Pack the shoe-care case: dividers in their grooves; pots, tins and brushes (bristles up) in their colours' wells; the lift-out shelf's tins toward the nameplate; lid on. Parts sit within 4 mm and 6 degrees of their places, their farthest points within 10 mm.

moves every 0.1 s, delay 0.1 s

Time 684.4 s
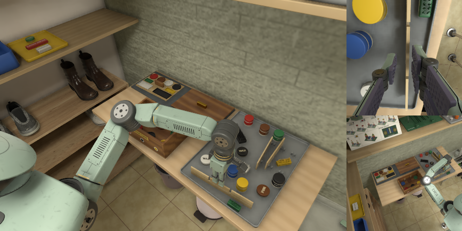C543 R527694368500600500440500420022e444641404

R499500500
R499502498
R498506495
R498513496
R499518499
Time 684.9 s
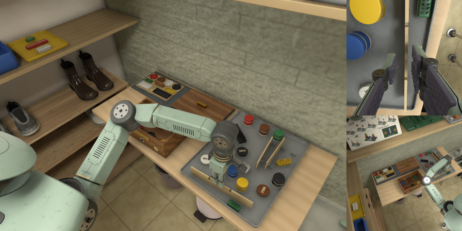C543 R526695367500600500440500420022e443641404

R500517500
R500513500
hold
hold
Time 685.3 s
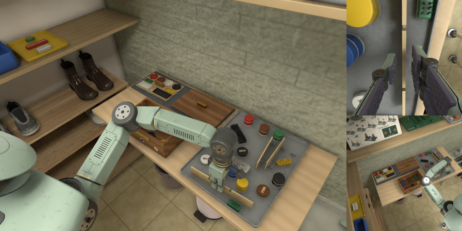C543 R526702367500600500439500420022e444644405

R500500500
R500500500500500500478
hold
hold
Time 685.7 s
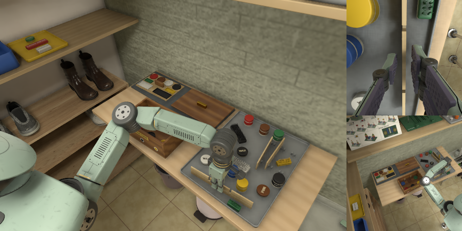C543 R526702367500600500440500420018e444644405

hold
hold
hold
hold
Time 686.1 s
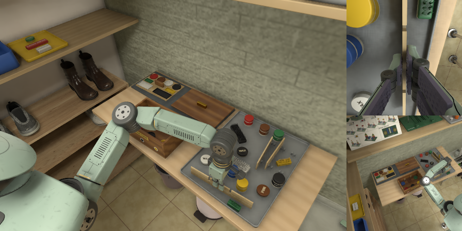C543 R526702367500600500440500420004e444644405

hold
hold
hold
R500493500
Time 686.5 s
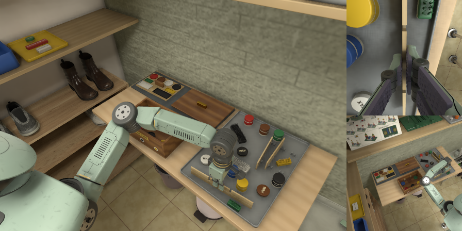C543 R526702367500600500440500420004e444644405

R500483500
R500470500
R499460502e502496497
R491458512e494498502
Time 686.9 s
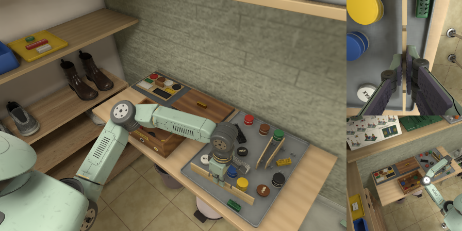C543 R526693367500600500440500420004e443642404

R481463524
R472470533500501501500
R468478538
R467485540
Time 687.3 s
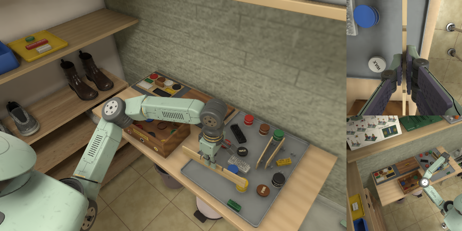C543 R517678378500600500439500421004e436639406

R466488541
R465490542500501500500
R465492542e461498507
R465494544e461498505
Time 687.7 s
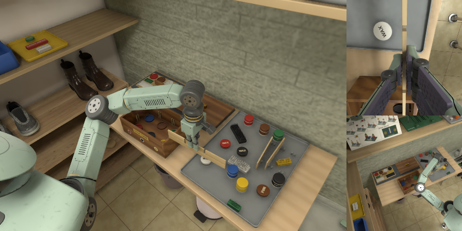C543 R502673396501600500438500422004e419639411

R465496542
R465497543
R465496542500501501500
R466496542
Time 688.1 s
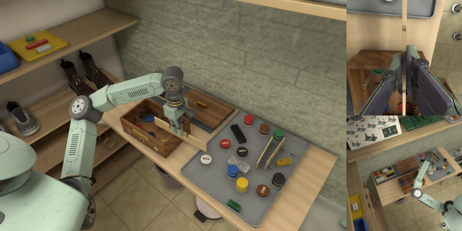C543 R487671414501600499438500422004e403640413

R465496543
R465496543
R464496543501501500500e476500496
R466497541e479498495
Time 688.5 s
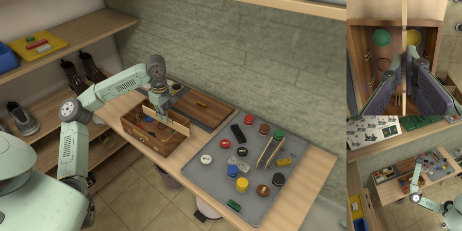C543 R472669432500600499437499422004e392643414

R466499541e482500497
R474509531
R482520522e487505499
R492520511e490500497
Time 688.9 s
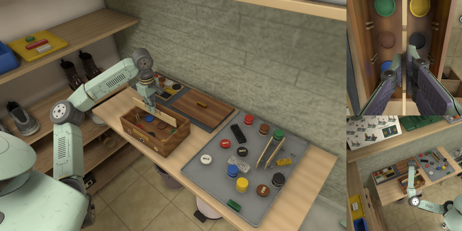C543 R459671448500600500437500423004e383644412

R498513503e494497497
R500507499e497498499
Re500499500
hold
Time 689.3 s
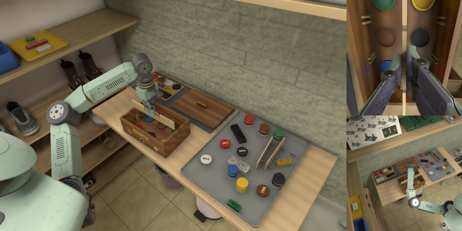C543 R458677449500600500437500423004e380643412

hold
R501502501
R502506501500501500500
R501510501
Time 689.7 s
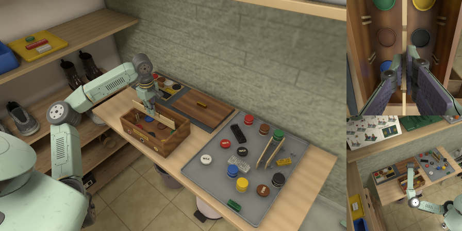C543 R458677449500600500437500423004e380643412

R500513500
R500518500
R500522500
R500521500
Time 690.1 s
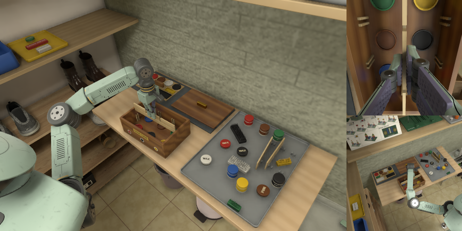C543 R458683449500600500436500423004e379646412

R500516500
R500509500
hold
R500502500
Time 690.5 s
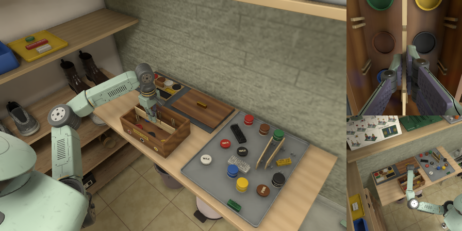C543 R458688449500600500436500423004e378649413

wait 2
R500503500
R500505500500499500500
R500507500
R500508500
hold
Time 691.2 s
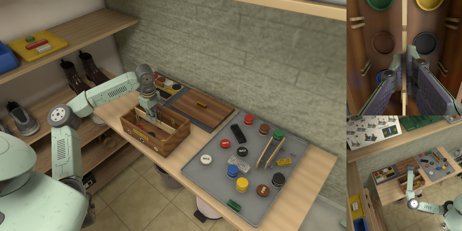C543 R458689449500600500437500423004e378649413

hold
R500504499
hold
hold
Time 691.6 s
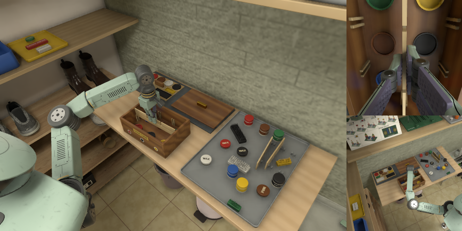C543 R458690450501600500437501423004e377650413

R500500499
R500498499500501501500
hold
R500499499
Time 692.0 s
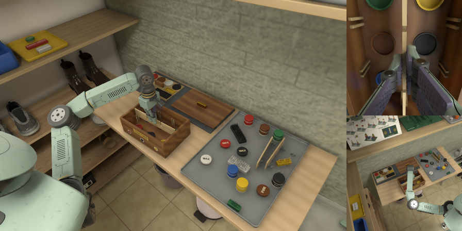C543 R458690450501600500437500423004e377650413

R500501499500501501500
R500503499501501502500
R500504499
hold
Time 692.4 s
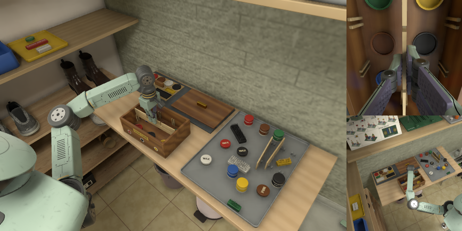C543 R458690449499600501436500423004e378650413

R500502500500500501500
hold
R500503500
R500508500
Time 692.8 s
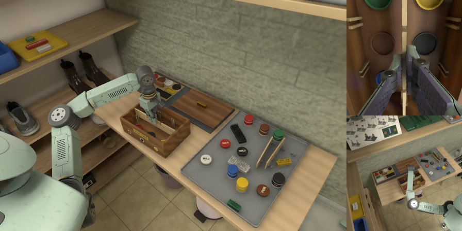C543 R458691449499600501436500423004e378650413

R500514500
R499519500
R500521500
R500518500
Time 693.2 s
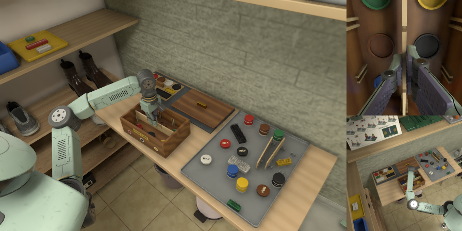C543 R458696449499600501436500423004e377651414

R500514500
R499511500
R499510500
hold
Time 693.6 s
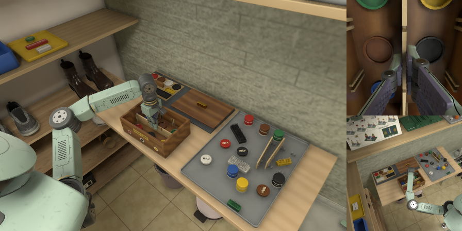C543 R458700449499600502436500423004e377654414

R500504500
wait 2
R499502500
R499500500500500500510
R499500500500500500509
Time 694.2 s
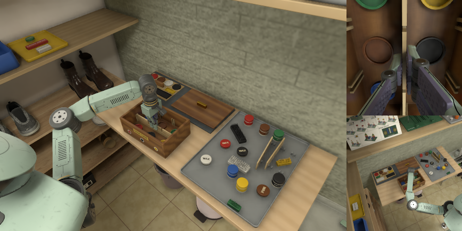C543 R458701449498600502436500423004e377654414

R500499500
hold
hold
R500496500
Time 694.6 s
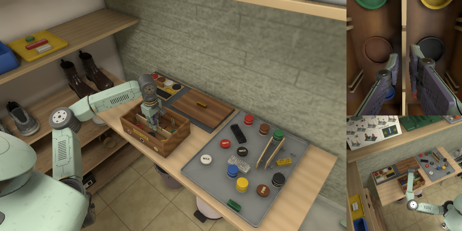C543 R458701449498600502436500423015e376654414

R500490500
R500483499
R502477498500499500500
R511470492500495500500
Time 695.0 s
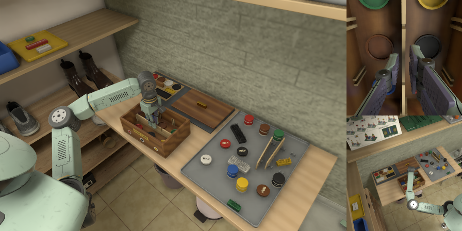C543 R458695449499600502436500423015e377652414

R521466484500489500507
R530471477500485500500
R534481474500483500500
R537488472499481500500
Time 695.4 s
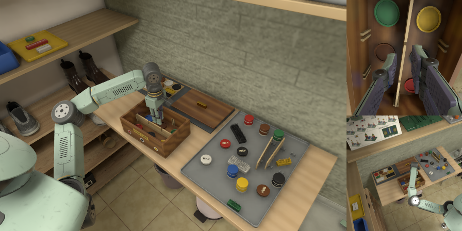C543 R468683442498600501450500413022e384644413

R538492471499481500500
R536496472500482500500
R536498472500482499500
R537499472500481499500
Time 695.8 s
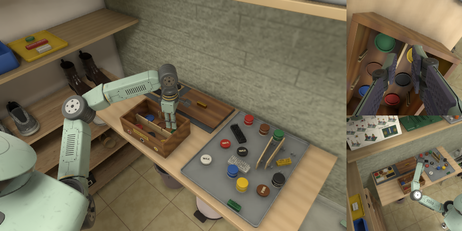C543 R484680430498600500476500403022e397639412

R537499472500481499500
R537499471500481499500e533503500
R537499471500482499500e534506500
R537500472500482499500
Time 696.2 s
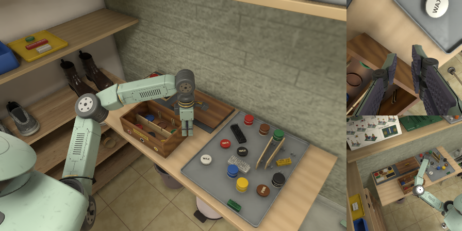C543 R500679417499600500504500400022e410637411

R537499472500481499500
R538499471500481499500
R538499471500481499500e538507492
R537499471500482499500e539509491
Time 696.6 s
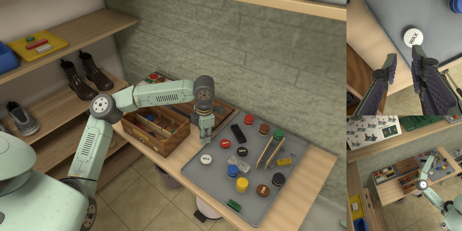C543 R516679405499600500531500405022e425635408

R537500472500482499500
R538499471501481499500
R538499471501481500500
R537500471500481500500
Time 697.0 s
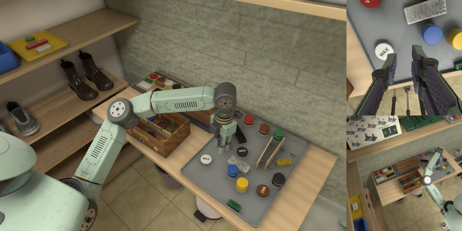C543 R532679393500600500556500417022e442637402

R535503473500483499500
R528512478500486499500
R518521486500491499500
R509521494500495499500
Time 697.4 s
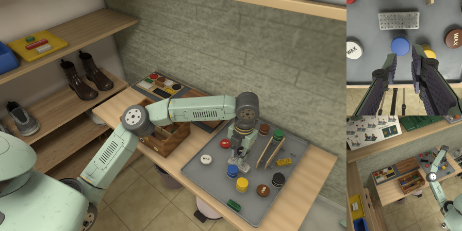C543 R545682382500600500573500432022e456638393

R503514499
R500506500
hold
hold
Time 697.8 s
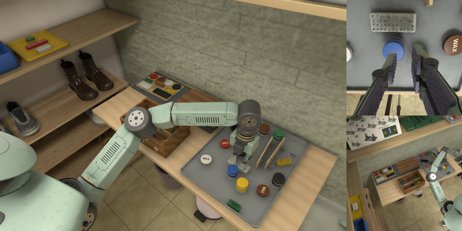C543 R547687381500600500575500434022e458641393

B501500500
B506496500
B516488500
B527480500
R502503501500500501500 B537473500
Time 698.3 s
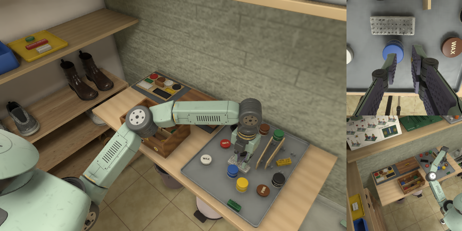C543 R549686383501600500575499434022e461641395

B544468500
B549464500
B551462499
B550463499
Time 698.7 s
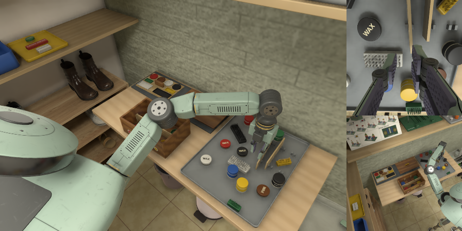C543 R568687394500600500575500434022e480641406

B545467500
B537473500
B528479500
B518487500
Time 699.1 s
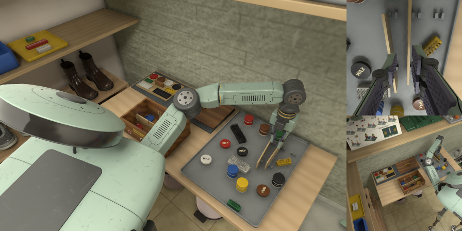C543 R590688406500600500575500434022e501641418

hold
hold
hold
hold
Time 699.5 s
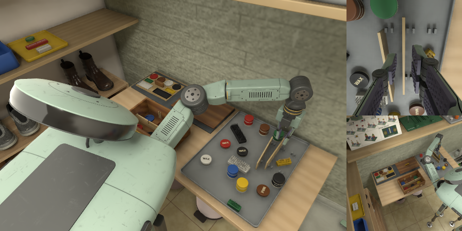C543 R594687409500600500575500434022e506641420

hold
hold
R500501500
R500508501
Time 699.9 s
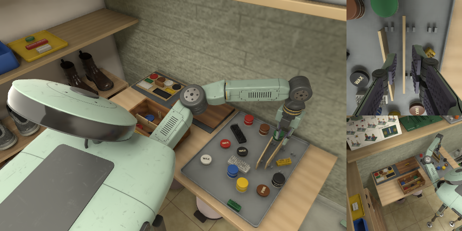C543 R594687409500600500575500434022e506641420

R501517501
R500525501
R500530501
R500526500
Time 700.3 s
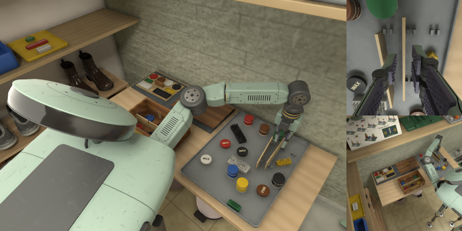C543 R595694409500600500575500434022e506643422

R500518500
R500509500
hold
hold
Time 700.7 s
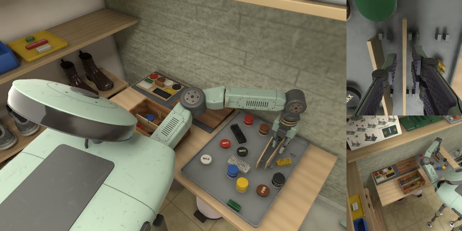C543 R595702409500600500575500434022e506647424

R500499500500500500478
hold
hold
hold
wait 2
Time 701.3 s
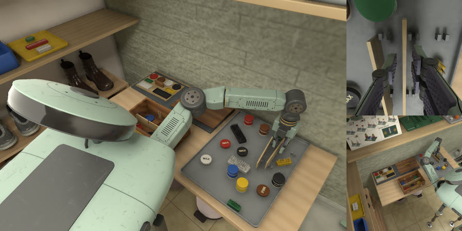C543 R595702409500600500575500434020e506647424

hold
hold
hold
hold
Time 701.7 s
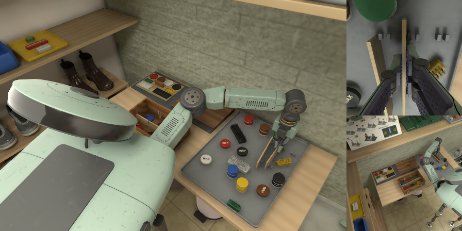C543 R595702409500600500575500434005e506647424

hold
hold
hold
hold
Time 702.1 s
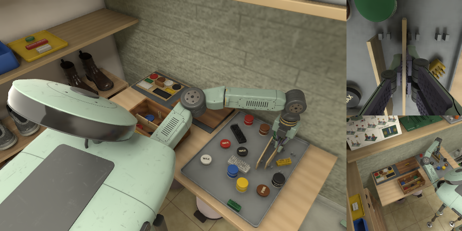C543 R595702409500600500575500434004e506647424

R500492500
R500483500
R500468499
R497458500
